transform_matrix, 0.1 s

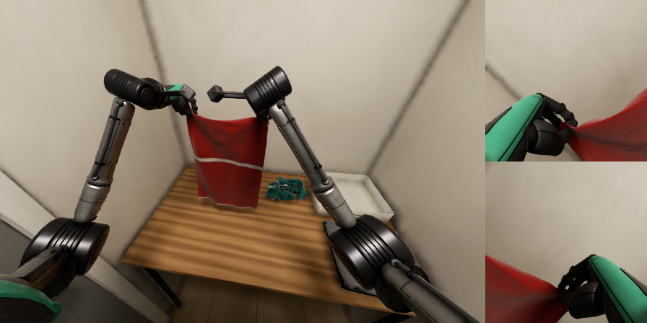R 585 7 553, 50 0 -87, 87 -1 50, 0, tips 16 47 121, 22 59 126, 3 56 125, -13 51 121, -28 53 109. L 588 240 553, 50 1 -87, -87 -1 -50, 0, tips 17 -48 121, 29 -58 126, 3 -57 125, -13 -52 121, -27 -54 109. Base. Head 9 35. Camera 102 -12 735, 80 13 -59, 15 -99 -2
right matrix: 0.003 0.867 0.498 0.585 1.000 -0.005 0.002 0.007 0.004 0.498 -0.867 0.553; gripper: 0.000; thumb: 0.016 0.047 0.121; index: 0.022 0.059 0.126; middle: 0.003 0.056 0.125; ring: -0.013 0.051 0.121; little: -0.028 0.053 0.109
left matrix: 0.013 -0.867 0.499 0.588 -1.000 -0.009 0.011 0.240 -0.005 -0.499 -0.867 0.553; gripper: 0.000; thumb: 0.017 -0.048 0.121; index: 0.029 -0.058 0.126; middle: 0.003 -0.057 0.125; ring: -0.013 -0.052 0.121; little: -0.027 -0.054 0.109
base: 0.000 0.000 0.000
head: 0.150 0.620

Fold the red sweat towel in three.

right matrix: 0.004 0.867 0.499 0.585 1.000 -0.005 0.002 0.007 0.004 0.498 -0.867 0.553; thumb: 0.021 0.077 0.102; index: 0.019 0.035 0.115; middle: 0.005 0.045 0.120
left matrix: 0.013 -0.867 0.499 0.588 -1.000 -0.009 0.011 0.241 -0.005 -0.499 -0.867 0.554; thumb: 0.021 -0.078 0.102; index: 0.020 -0.037 0.116; middle: 0.004 -0.047 0.120
head: 0.147 0.621
